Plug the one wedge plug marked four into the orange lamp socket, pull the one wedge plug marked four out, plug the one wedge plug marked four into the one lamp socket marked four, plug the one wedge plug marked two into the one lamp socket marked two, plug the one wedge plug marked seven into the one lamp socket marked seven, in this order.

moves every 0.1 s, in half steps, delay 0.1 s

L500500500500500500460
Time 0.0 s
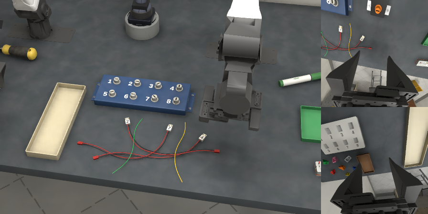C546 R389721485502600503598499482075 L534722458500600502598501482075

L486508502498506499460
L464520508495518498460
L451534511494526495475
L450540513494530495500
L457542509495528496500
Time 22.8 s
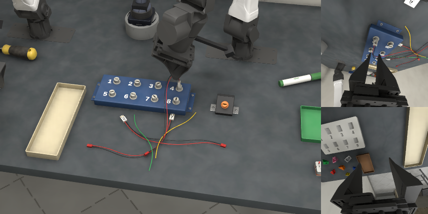C546 R389721485502600503598499482075 L502729498461592502506505400020

L459482475509436491500
L457486474509436491500
L453492472509436491500
L448496470509436491500
L442502467509436491500
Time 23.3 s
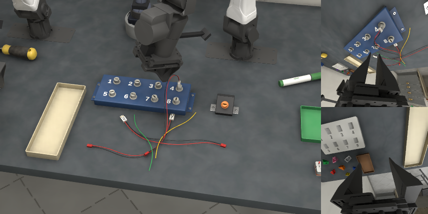C546 R389721485502600503598499482075 L492726491470595491556510417020

L440506467509436491500
L442510467509438491500
L446512469509438491500
L449516473509438489500
L454520475511438490500
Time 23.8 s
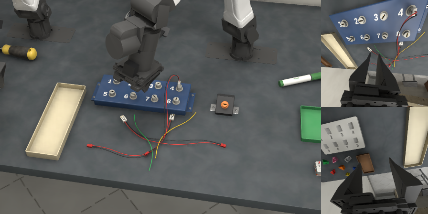C546 R389721485502600503598499482075 L480728483482597486590510457020

L461524480511438490500
L466528483509436489500
L473532481509434489500
L481538478509434489500
L487542481509434489500
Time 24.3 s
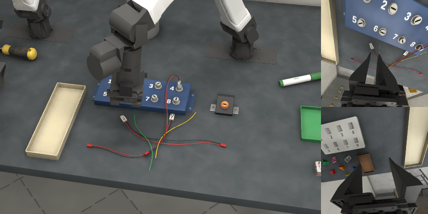C546 R389721485502600503598499482075 L472734479497599489600504508020

L491544485509438489500
L499544493511444490500
L504540502511454490500
L505530502510468493500
L506522501506478496500
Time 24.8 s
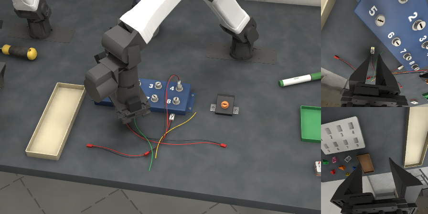C546 R389721485502600503598499482075 L471742478506600497589496546020

L506516501
hold
hold
L504520500502496496500
L504528495501496498500
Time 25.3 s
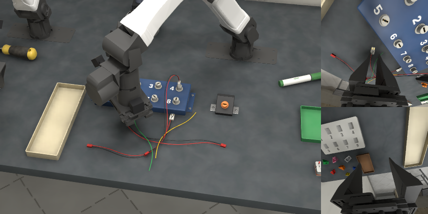C546 R389721485502600503598499482075 L471743478506600497587496550020

L505532494498496499500
L502530495
L502526496
L503522497
L509524500502498496500
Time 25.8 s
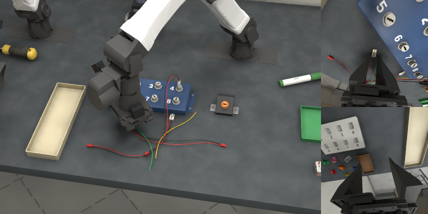C546 R389721485502600503598499482075 L471747477505600496586497550020

L511526500502498495500
L510526502502498495480
hold
hold
L515526505
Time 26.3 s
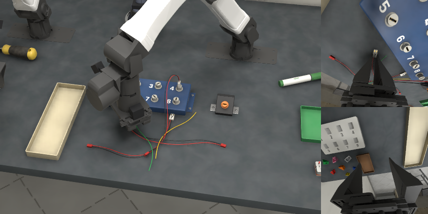C546 R389721485502600503598499482075 L470747476504600495586499551010

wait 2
L507506510495510496509
L500486515486522496500
L499476513476532496500
L495470511469536495509
L488466508466540498500
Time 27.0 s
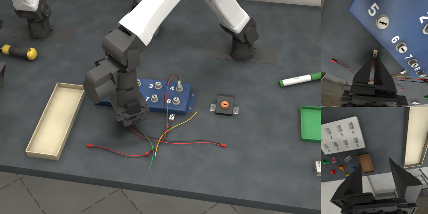C546 R389721485502600503598499482075 L470746478507598483593500536010

L483466508465540500500
L485474509463540499500
L489482510464538497500
L490488513467538496500
L490490513467538496500
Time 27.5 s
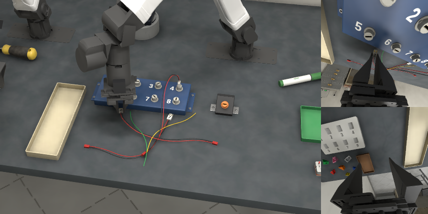C546 R389721485502600503598499482075 L467742480500590456600502505011

L493492510470534498500
L496492509475528497500
L498492505483520499500
L498492504487512499500
L499492502
